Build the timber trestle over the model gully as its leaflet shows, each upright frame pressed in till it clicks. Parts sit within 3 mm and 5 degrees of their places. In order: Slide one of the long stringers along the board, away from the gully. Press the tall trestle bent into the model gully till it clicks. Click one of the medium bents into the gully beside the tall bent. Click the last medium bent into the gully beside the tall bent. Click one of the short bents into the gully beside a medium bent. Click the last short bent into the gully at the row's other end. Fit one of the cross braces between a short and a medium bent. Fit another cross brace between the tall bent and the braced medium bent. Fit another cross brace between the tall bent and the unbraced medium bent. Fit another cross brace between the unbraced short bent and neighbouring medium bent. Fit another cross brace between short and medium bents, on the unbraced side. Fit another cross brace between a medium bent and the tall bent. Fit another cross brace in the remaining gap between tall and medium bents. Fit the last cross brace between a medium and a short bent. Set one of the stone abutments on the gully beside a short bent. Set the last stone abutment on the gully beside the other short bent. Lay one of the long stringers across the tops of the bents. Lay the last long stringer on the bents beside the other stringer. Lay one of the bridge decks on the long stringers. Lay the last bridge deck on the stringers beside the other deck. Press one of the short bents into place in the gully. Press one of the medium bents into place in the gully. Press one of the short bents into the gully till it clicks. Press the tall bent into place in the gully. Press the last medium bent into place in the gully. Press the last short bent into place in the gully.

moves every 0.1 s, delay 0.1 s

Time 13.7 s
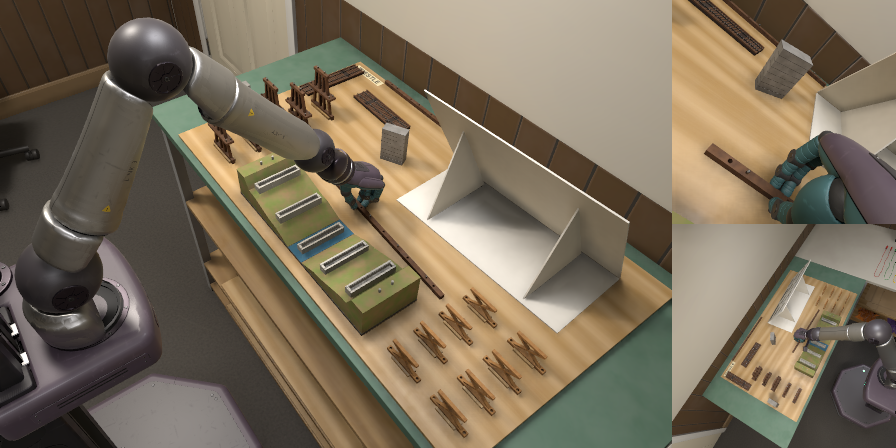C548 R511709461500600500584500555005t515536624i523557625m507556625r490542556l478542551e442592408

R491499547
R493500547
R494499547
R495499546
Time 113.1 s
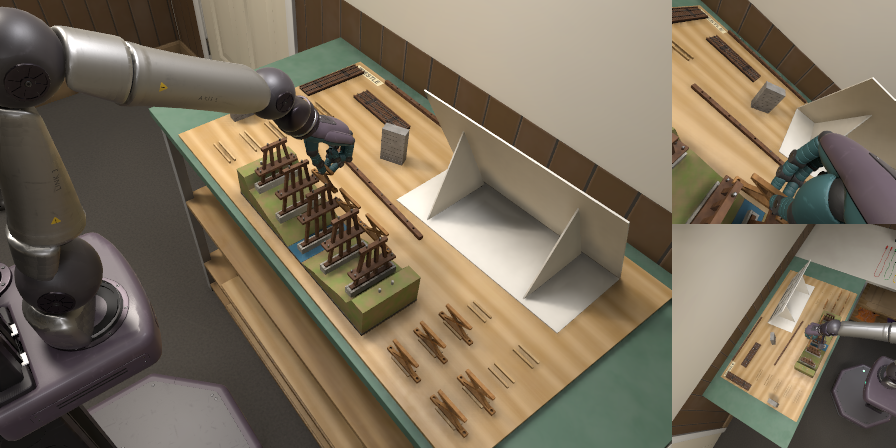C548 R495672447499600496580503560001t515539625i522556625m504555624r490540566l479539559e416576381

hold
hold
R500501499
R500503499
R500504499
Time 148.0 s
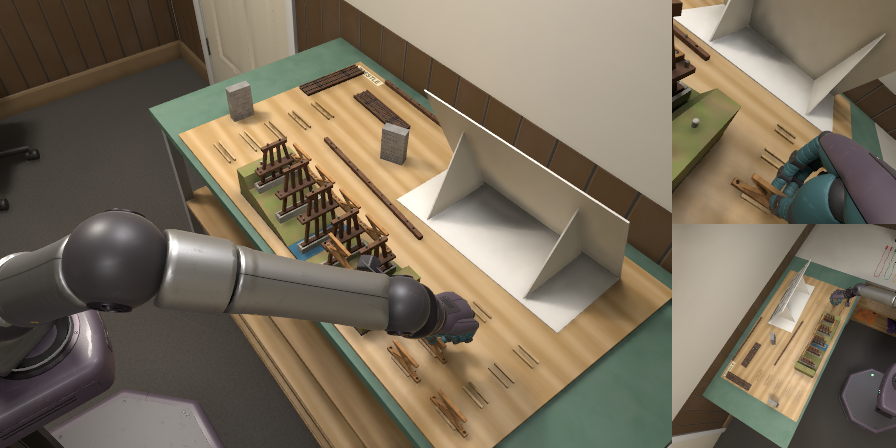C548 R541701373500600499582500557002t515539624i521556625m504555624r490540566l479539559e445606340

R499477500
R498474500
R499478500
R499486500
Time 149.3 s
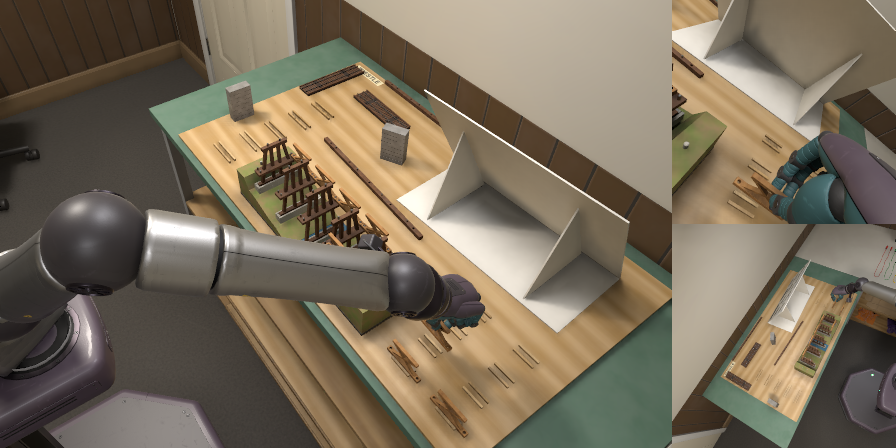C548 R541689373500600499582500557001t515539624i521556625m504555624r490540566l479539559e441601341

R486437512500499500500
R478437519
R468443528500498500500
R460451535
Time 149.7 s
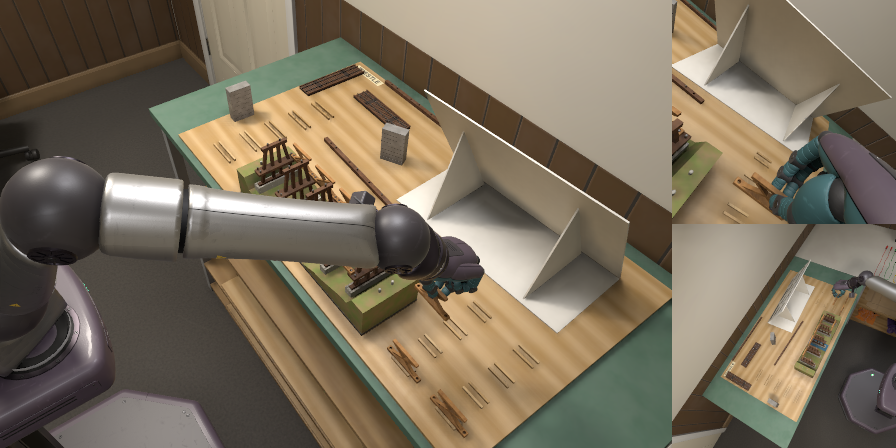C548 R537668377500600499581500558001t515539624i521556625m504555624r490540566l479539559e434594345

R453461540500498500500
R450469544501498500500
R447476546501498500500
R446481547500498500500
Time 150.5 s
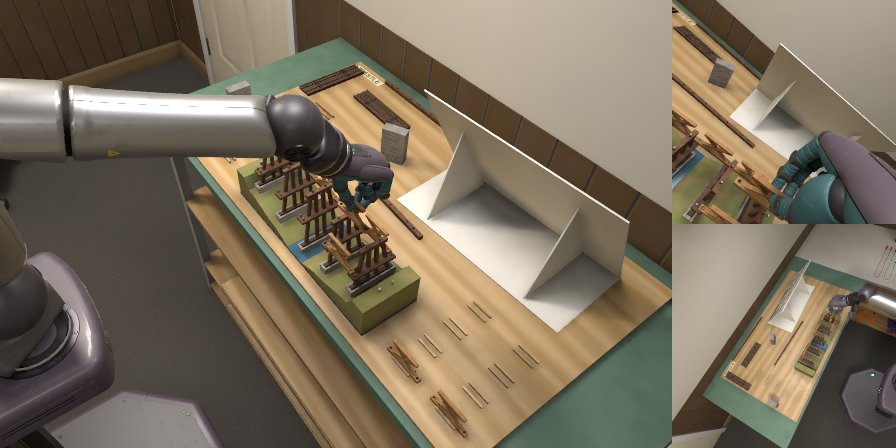C548 R505652406500600500579500562001t515539624i521556625m504555624r490540566l479539559e406577358

R460523534
R470531525
R481536515
R488539509
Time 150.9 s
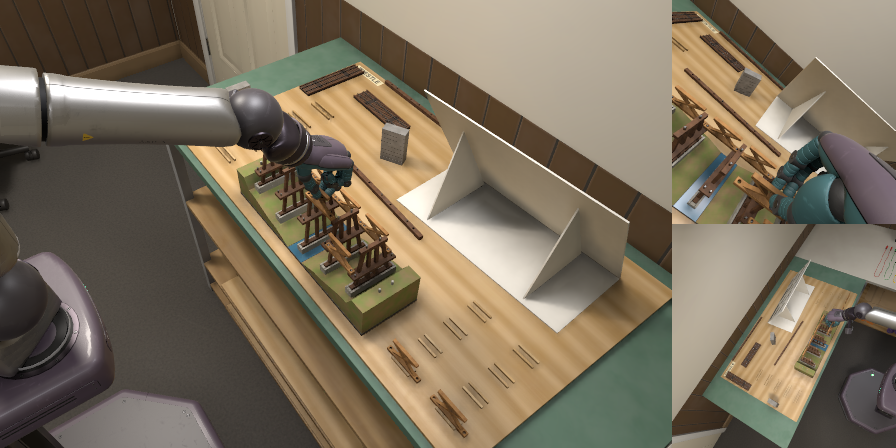C548 R493659417501600500578500563001t515539624i521556625m504555624r490540566l479539559e399575362

R493537505
R496531502501499500500
R498520500
hold
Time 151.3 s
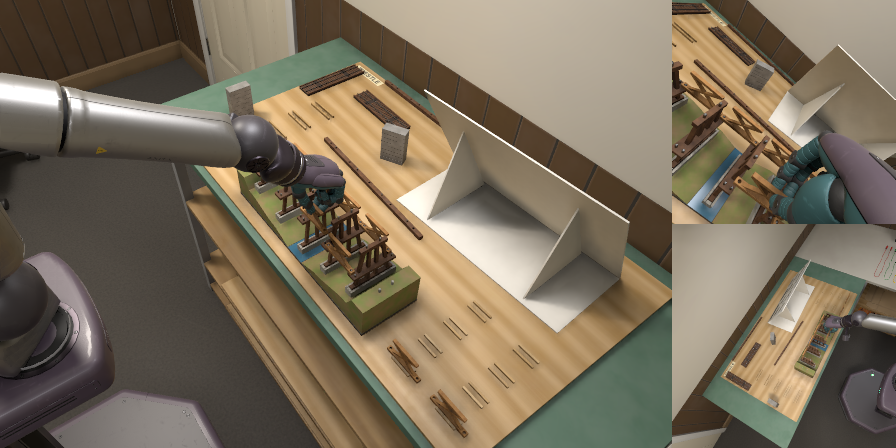C548 R491671419500600500577500564001t515539624i521556625m504555624r490540566l479539559e403576362

R499503499500500500500
hold
hold
hold
R500501499
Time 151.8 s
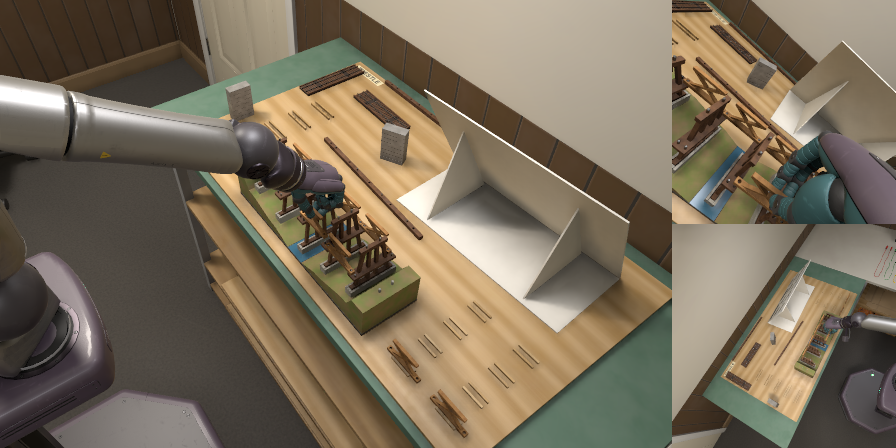C548 R490673419500600500577500564001t515539624i521556625m504555624r490540566l479539559e405577362

R500503499500499501500
R500504499
R500505499
R499505499
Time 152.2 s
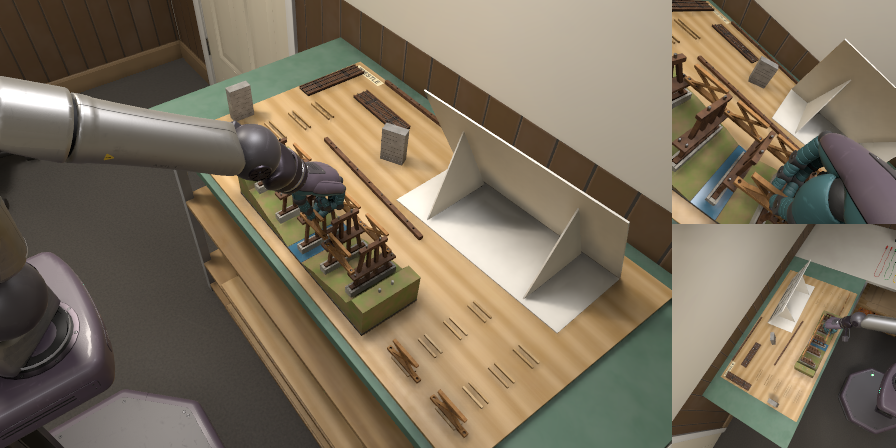C548 R491674419499600500577500564001t515539624i521556625m504555624r490540566l479539559e406577361

R499505499
R500505499501500500500
R500505498503500501500
R500504498503500502500
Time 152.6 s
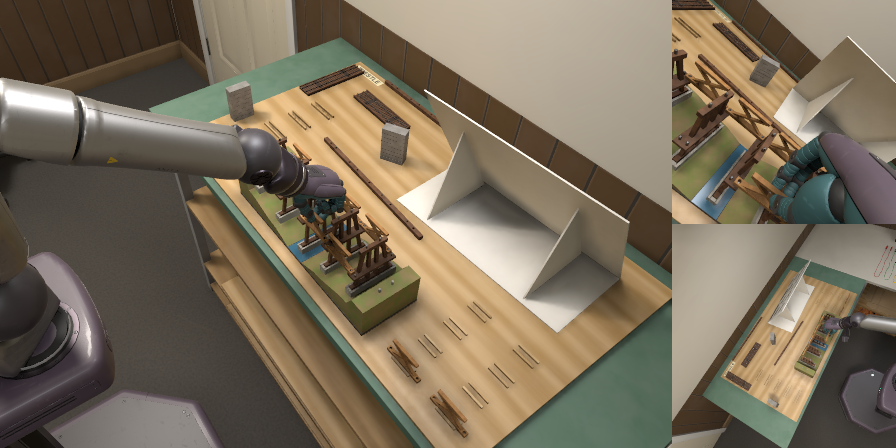C548 R491676419499600501576500564001t515539624i521556625m504555624r490540566l479539559e407577361

R500504498503500502500
R500502498
hold
hold
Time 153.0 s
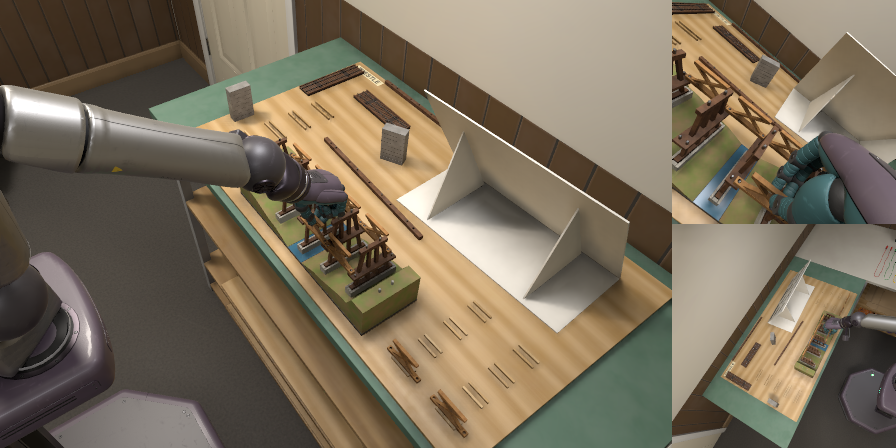C548 R491677419497600503576500564001t515539624i521556625m504555624r490540566l479539559e409578359

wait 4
R499500499
hold
hold
Rt499501500i500497499m500498499
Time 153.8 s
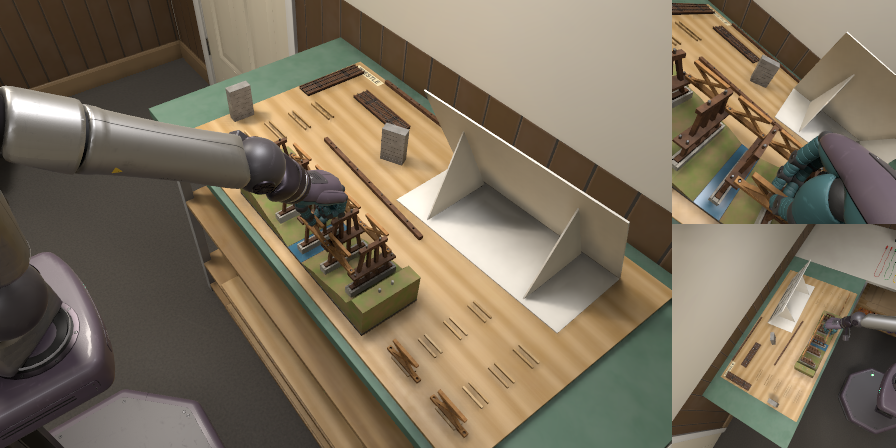C548 R491677419497600504576500564001t515539624i521556625m504555624r490540566l479539559e409578359

R500500499t500499500i500499500m500499500
Rt500498500i500502500m500502500
R500498499t500497499i499505500m500505500
R500489498t500491500i500509500m500510501
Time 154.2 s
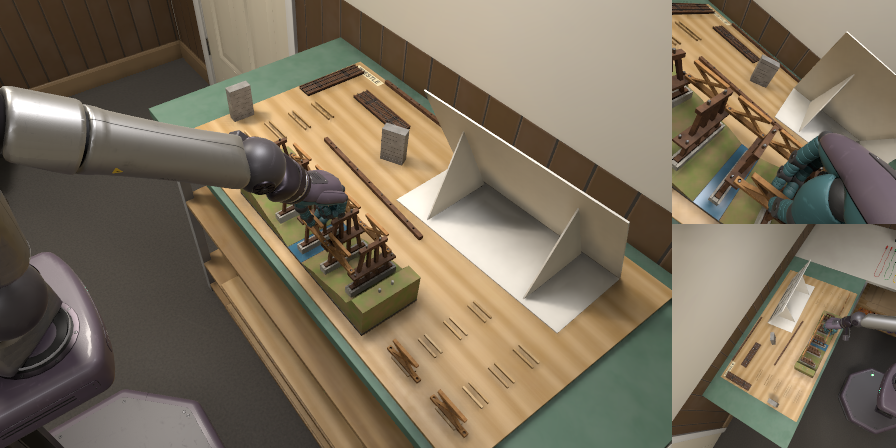C548 R491677419497600504576500564005t515536625i521557625m504556624r490540566l479539559e409578359

R502477496t500492500i502506500m501508501
R508465487t500495500m501504501
R516460475500501500500i502501500m501501501
R526468461m501500501e496501487
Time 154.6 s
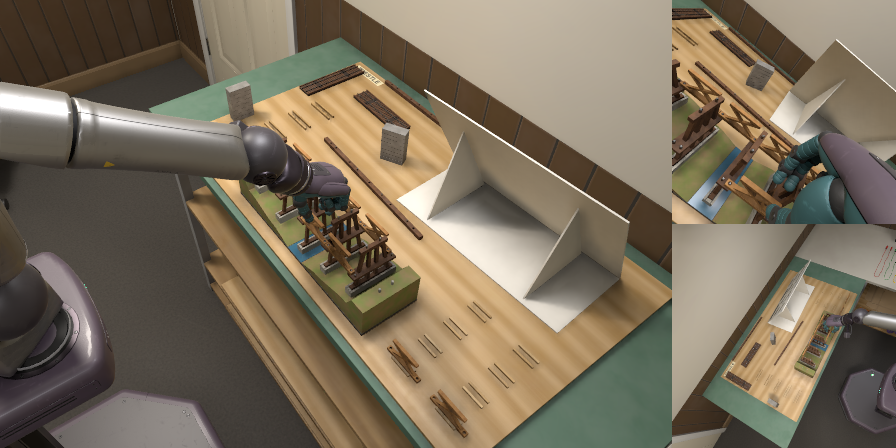C548 R493670417497600503576500564021t515529625i523564625m505565625r490540566l479539559e406577359

R533480451499502500500e507505483
R538493444499502499500
R540502442499502499500
R541508440499502499500
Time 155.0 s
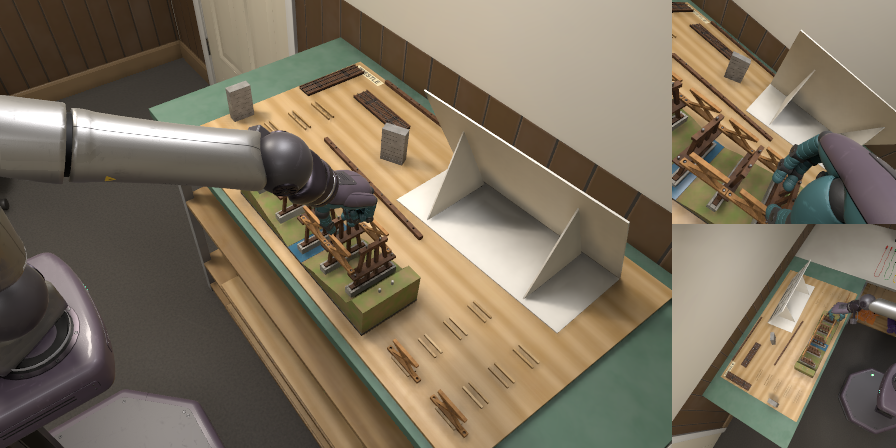C548 R501663404498600503578500563021t515529624i523565625m506565626r490540566l479539559e407578355

R541512441499502499500
R540515441499502499500
R540517442499502499500
R539520443499502499500
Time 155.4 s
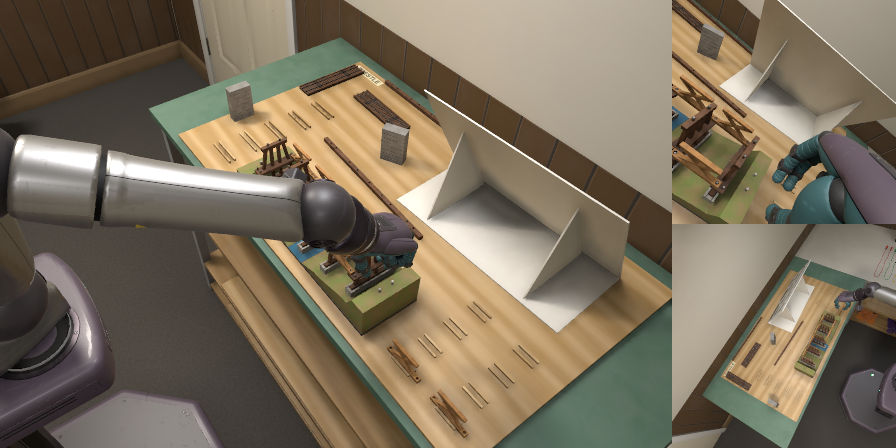C548 R517668382498600502579500561021t515529624i523565625m506564626r490540566l479539559e416583347

R539522443499502499500
R538525444499502499500
R538527445499503499500
R537529446
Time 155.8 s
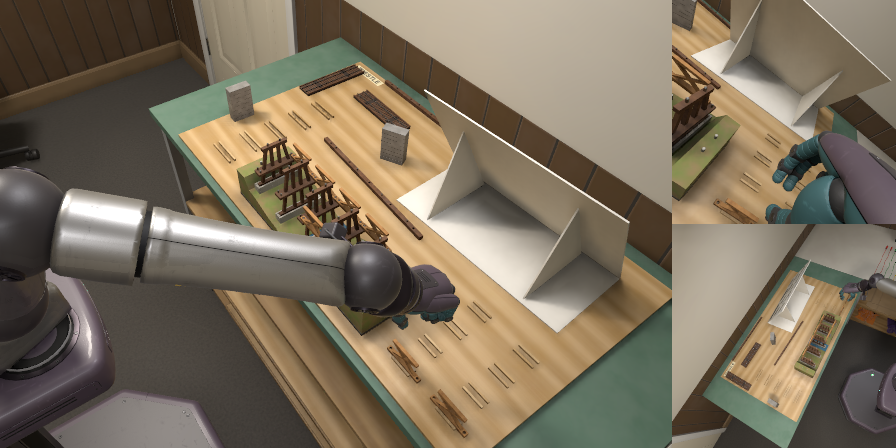C548 R530675364499600501580500560021t515529624i523565625m506564626r490540566l479539559e426591338

R535530448499502499500
R530531455499502499500
R524531463
R517530474
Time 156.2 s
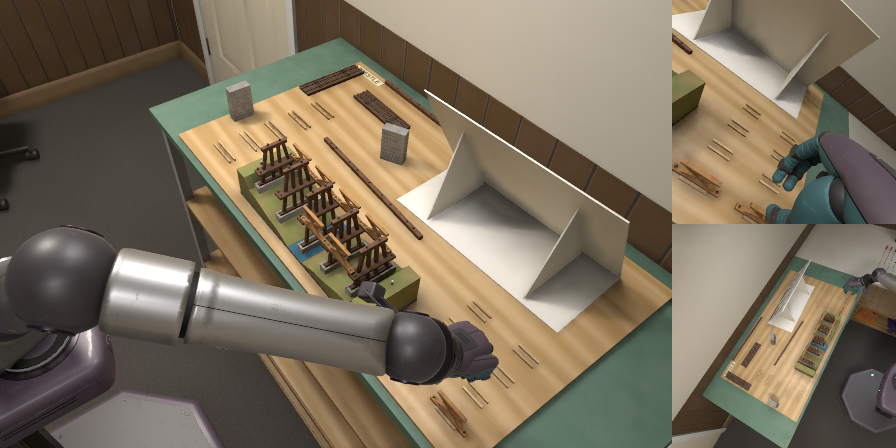C548 R540684349499600500582500558021t515529624i523565625m506564626r490540566l479539559e436603331

R510528484
R504519492
hold
hold
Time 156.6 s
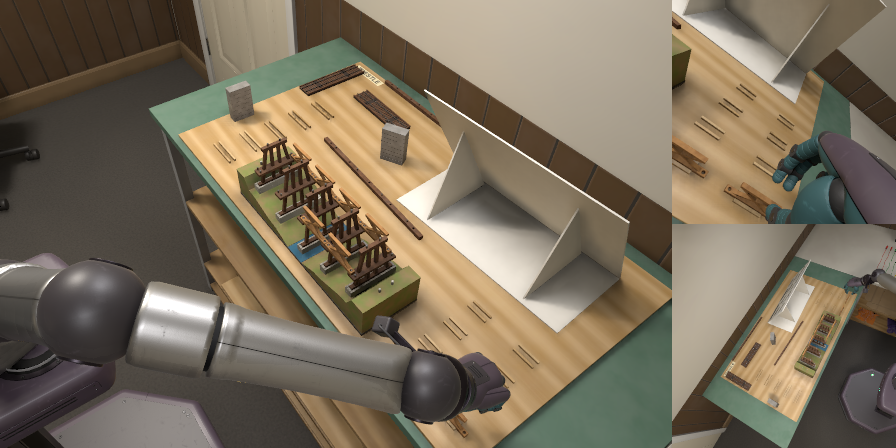C548 R545694342499600500582500557021t515529624i523565625m506564626r490540566l479539559e442610327

R499500500
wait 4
R498498501
hold
hold
hold
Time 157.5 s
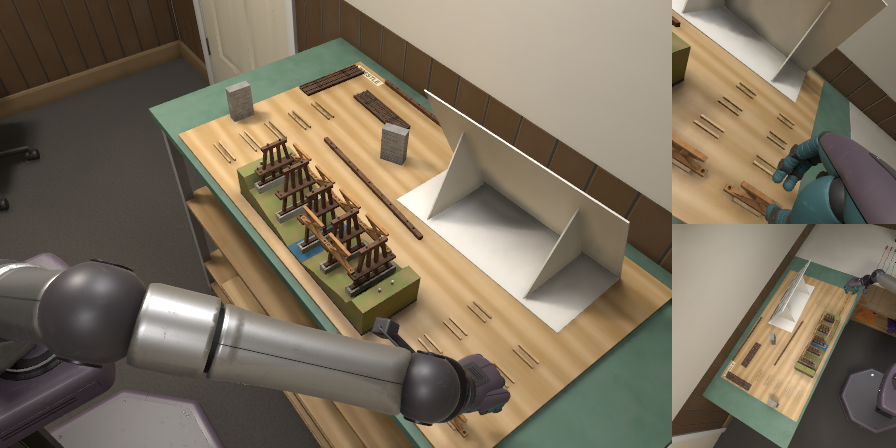C548 R545694342500600500582500557021t515529624i523565625m506564626r490540566l479539559e442611327

R498506501
R498513500500500499500
R498518500
R498518500
R499512500
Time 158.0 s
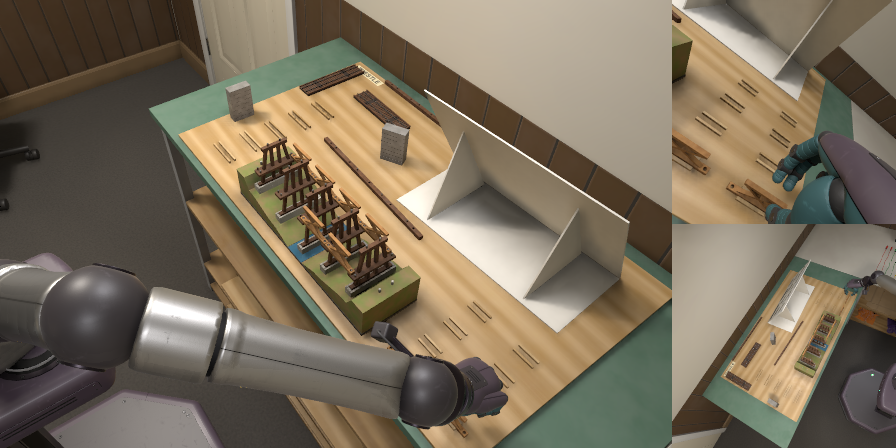C548 R545697342500600500582500557021t515529624i523565625m506564626r490540566l479539559e442612326

hold
hold
hold
Rt500506500i498497500m499497500
Rt500505500m499496499
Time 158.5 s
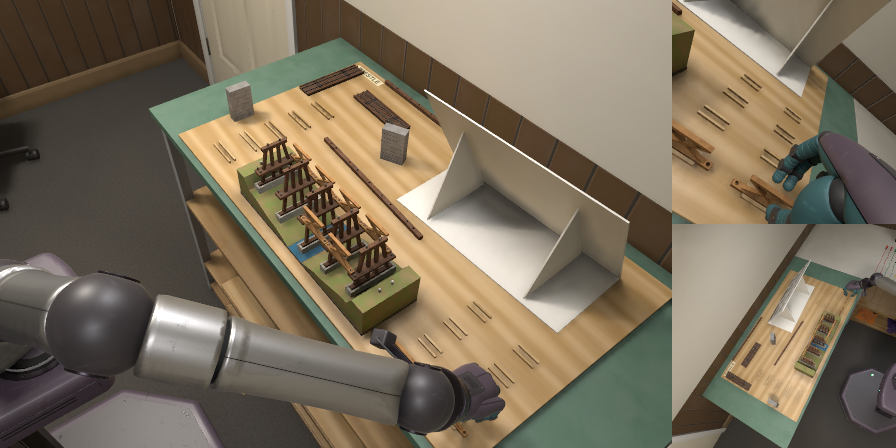C548 R545701342501600500582500557021t515529624i523565625m506564626r490540566l479539559e443613326

Rt500506500i499497500m499495499
Rt501507500i500497500m499495499
Rt501507499i500497500m499495499
Ri500496499m499495498
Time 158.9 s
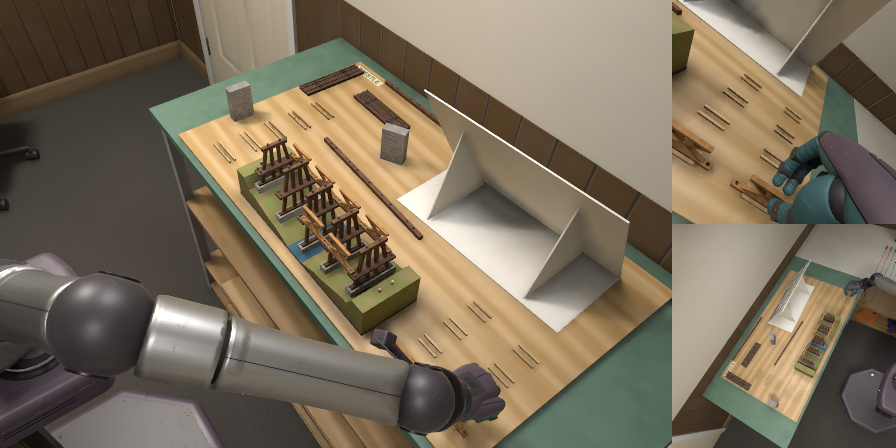C548 R545701342500600500582500557009t516536625i522561625m505559625r490540566l479539559e443613326

Rt500504499i500496499m500495498
Rt500506499i500496499m500495498
Rt500509498m501495498
Rt500511497i499497500m501495498
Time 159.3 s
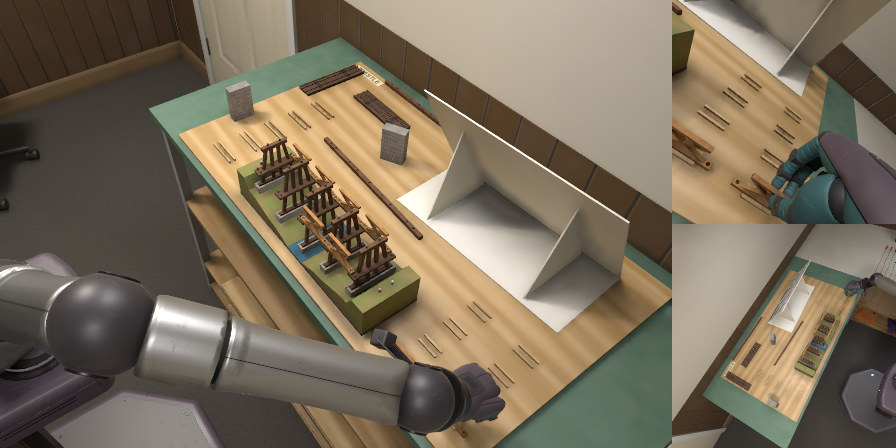C548 R545701342500600500582500557003t516538624i522557625m504556624r490540566l479539559e443613326

Rt500511496m501494497
Rt499510496i499496499m500494497
Ri499494498
hold
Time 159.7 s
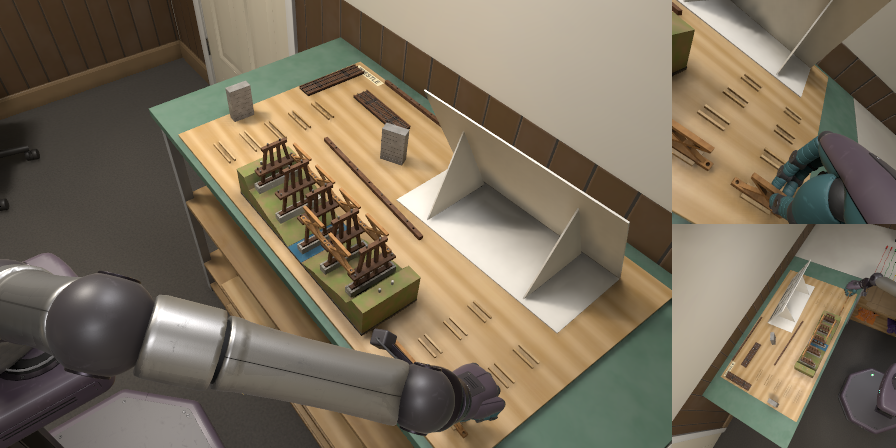C548 R545701342500600500582500557002t515540624i521557625m505556624r490540566l479539559e443613326

R498494500
R498486500
R498478500
R499474501
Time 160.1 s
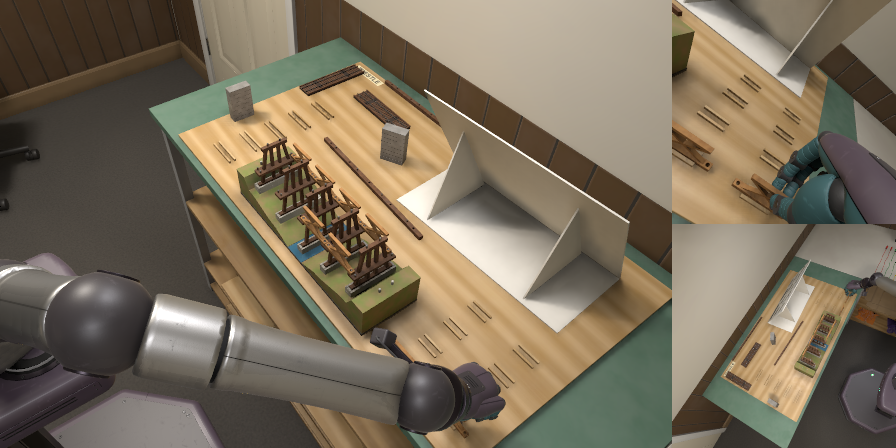C548 R545699342501600500582500557002t515539624i520556625m504556624r490540566l479539559e443613326

R499477501
hold
hold
hold
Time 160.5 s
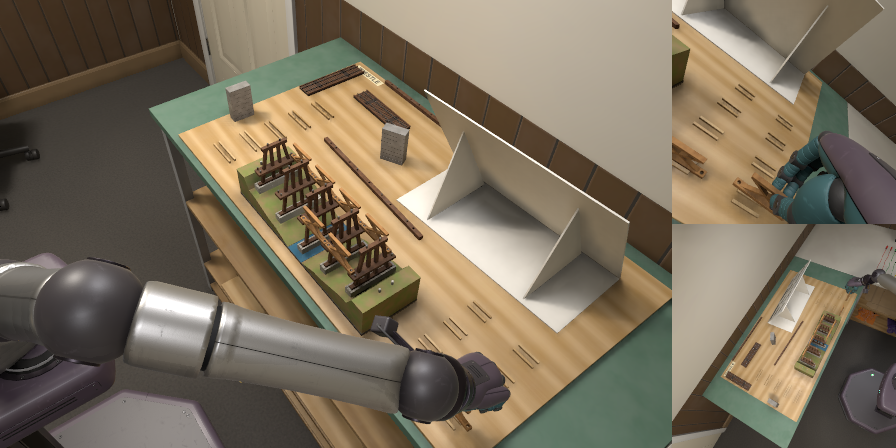C548 R545692342501600500582500557001t515539624i520556625m504555624r490540566l479539559e441610327

hold
hold
R496487504
R492476509
R484465521
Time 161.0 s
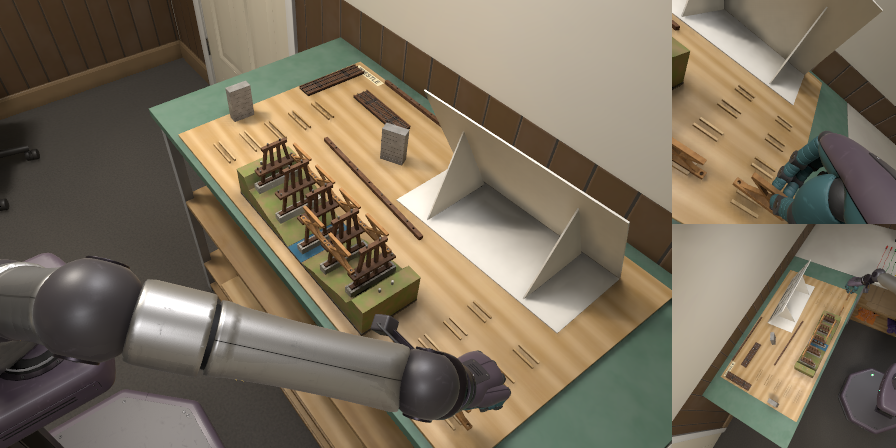C548 R545692342500600500582500557001t515539624i520556625m504555624r490540566l479539559e441609328

R476460532500499500500
R469459542
R465460547
R463461549500499500500
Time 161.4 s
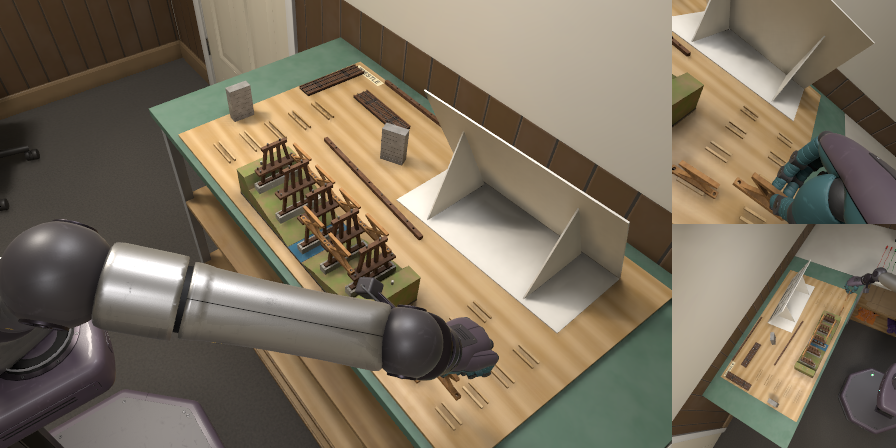C548 R539680351501600500582499558001t515539624i520556625m504555624r490540566l479539559e434599332

R463462550
R462463550501498500500
R461464551
R461467552
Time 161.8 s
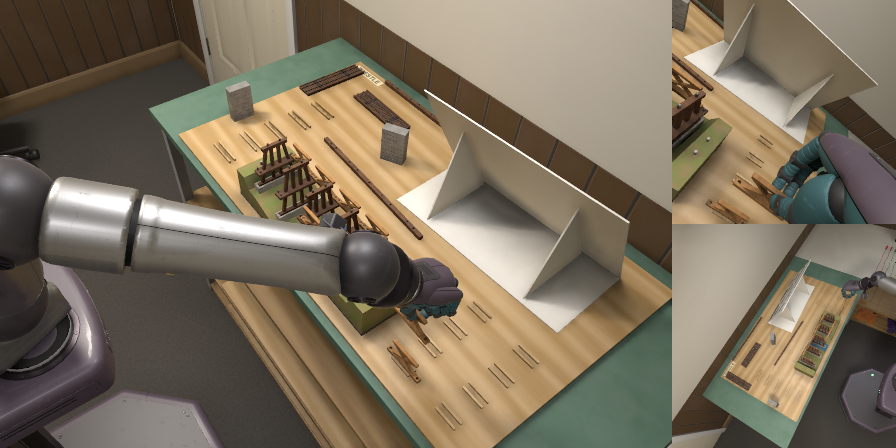C548 R527667367501600500581499558001t515539624i520556625m504555624r490540566l479539559e423588341

R460469553500499500500
R460473555500498500500e465481524
R459476555e466483522
R458481556
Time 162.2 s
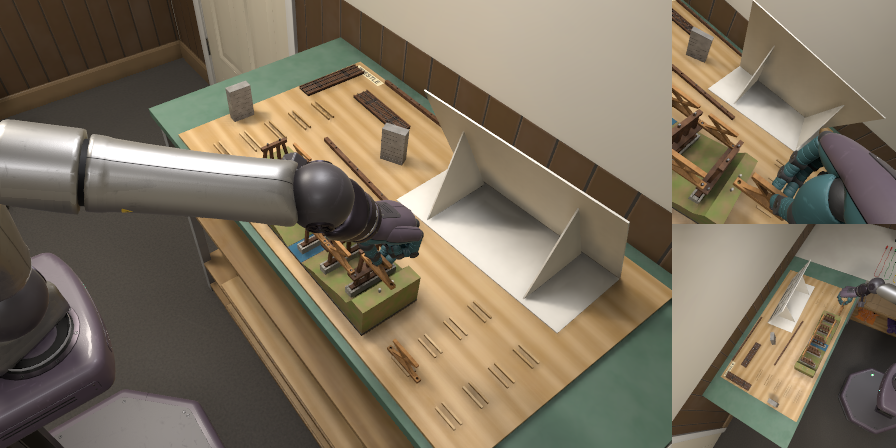C548 R515657384502600500580499560001t515539624i520556625m504555624r490540566l479539559e411580350

R458484556501499500500
R457489557501498500500
R457492557
R457496557
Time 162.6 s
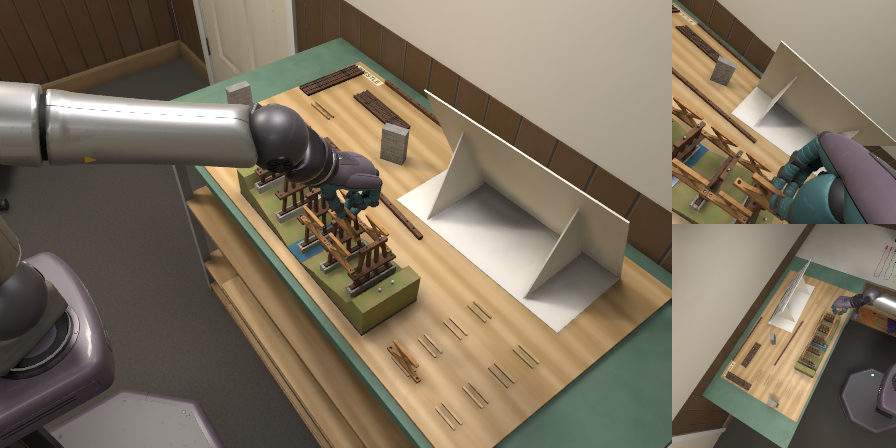C548 R502652403502600501579498561001t515539624i520556625m504555624r490540566l479539559e400576357

R458500557500499500500
R459508555500498500500
R462516551
R469524541
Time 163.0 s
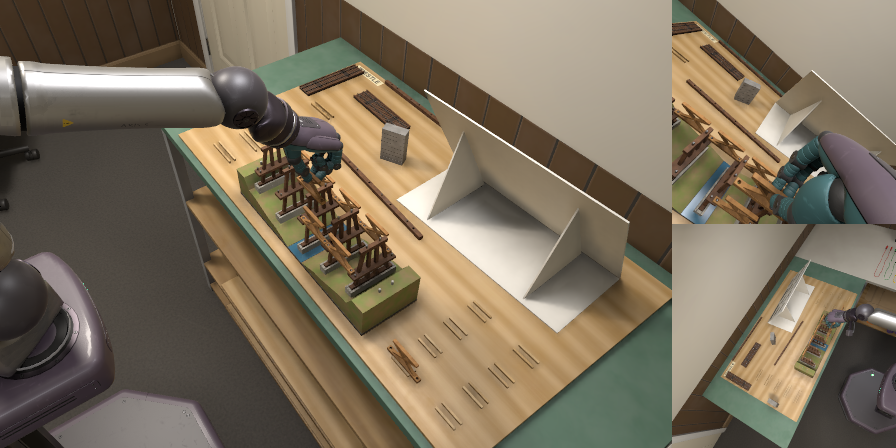C548 R488652422502600501578498562001t515539624i520556625m504555624r490540566l479539559e393574362

R477530530501499500500
R485535519
R490538512
R494535507
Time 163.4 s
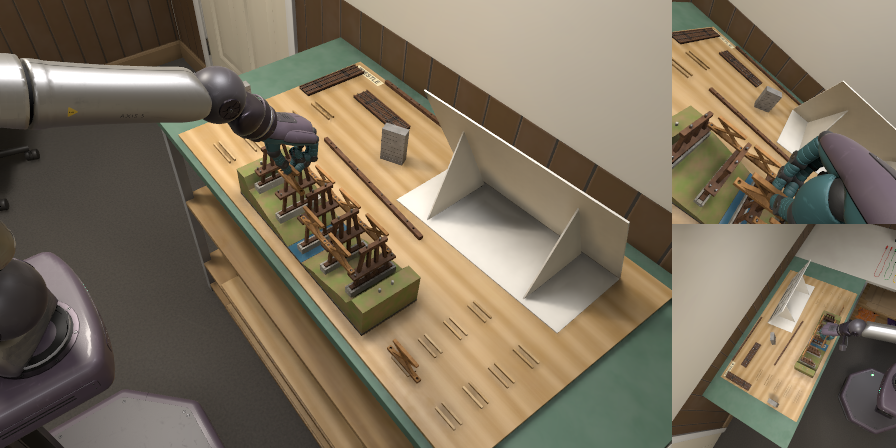C548 R480661434502600501578498563001t515539624i520556625m504555624r490540566l479539559e395574364

R496530503
R498519500
R499510499
hold
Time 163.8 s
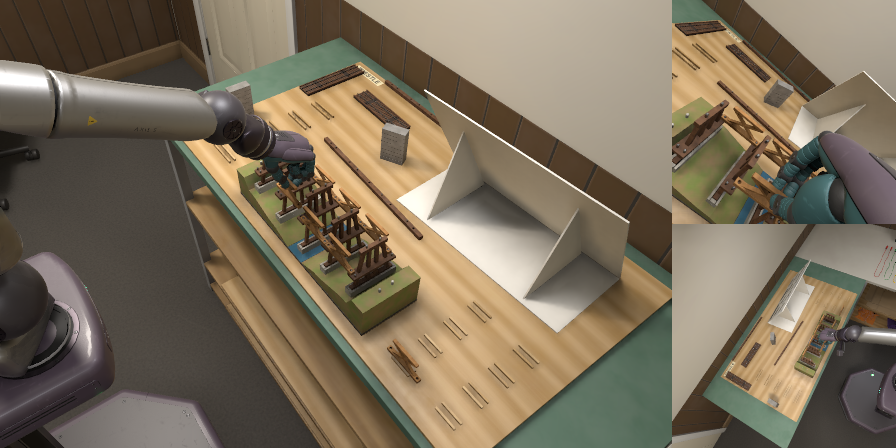C548 R479671436501600501577498563001t515539624i520556625m504555624r490540566l479539559e400575366

hold
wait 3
R500500498
hold
R500500498
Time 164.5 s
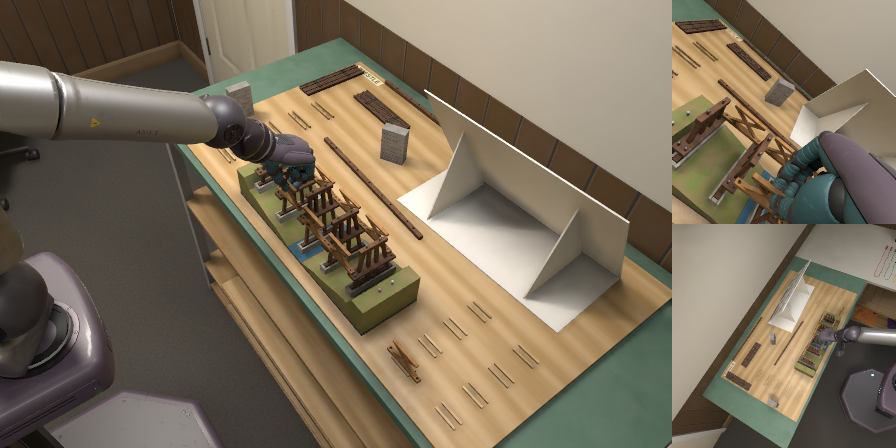C548 R479672436502600501577498563001t515539624i520556625m504555624r490540566l479539559e401576366

hold
R500499499
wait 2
R500501499
R500503499
R500505499
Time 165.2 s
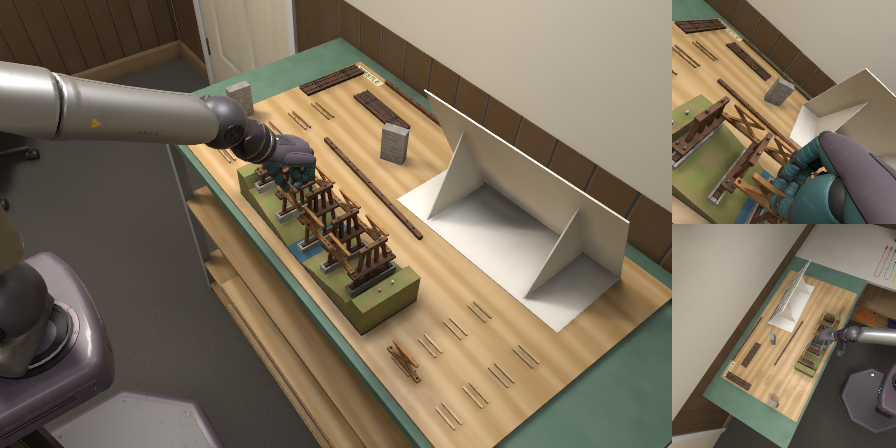C548 R479672435502600501577498563001t515539624i520556625m504555624r490540566l479539559e401576366

R500505499
R499505499
R499505499
R500505499501500501500
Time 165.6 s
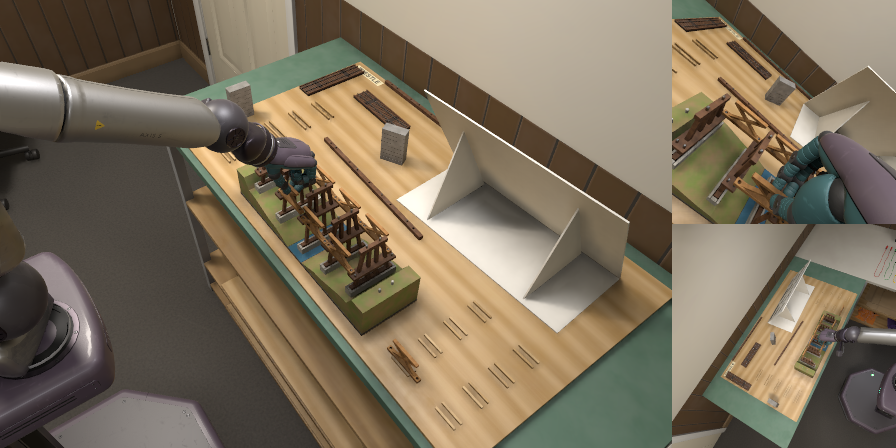C548 R479674436502600501577498563001t515539624i520556625m504555624r490540566l479539559e402576366

R501504498502500502500
R501504497503500502500
R501504497503500502500
hold
